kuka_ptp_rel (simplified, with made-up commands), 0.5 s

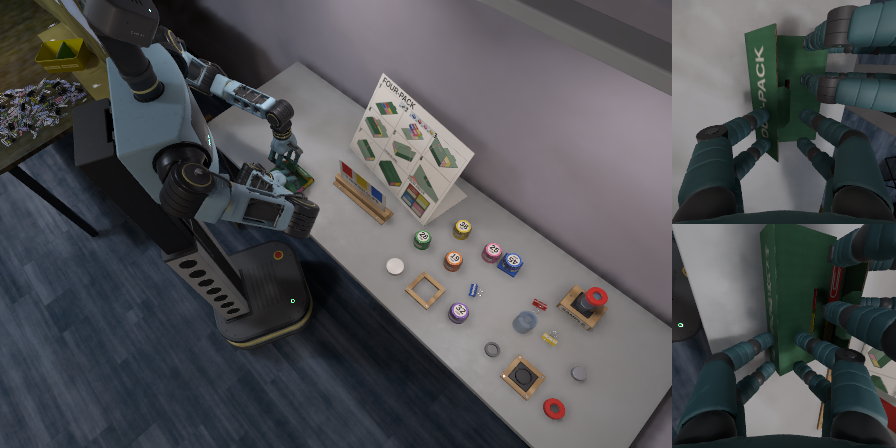R joints 49 11 -120 103 5 -73 100, 284 44 30, 49 21 -85, 78 34 53, 20, tips 19 -18 131, 19 18 131, -19 18 131, -19 -18 131. L joints 11 35 -51 113 37 -93 78, 301 127 65, -11 -5 -99, -91 -40 12, 30, tips 18 23 131, 19 -23 131, -19 -23 131, -19 23 131. Torso joints 862. Base. Camera 252 -810 1233, 10 48 -87, 94 -33 -8

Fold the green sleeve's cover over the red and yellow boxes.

R: GRIP(17.5)
L: PTP_REL {A1 -0.59, A2 0.15, A3 -0.74, A4 0.43, A5 -1.88, A6 0.78, A7 0.66}
L: GRIP(29.4)
L: SET_index({index_x 0.0, index_y 0.6, index_z 1.0})
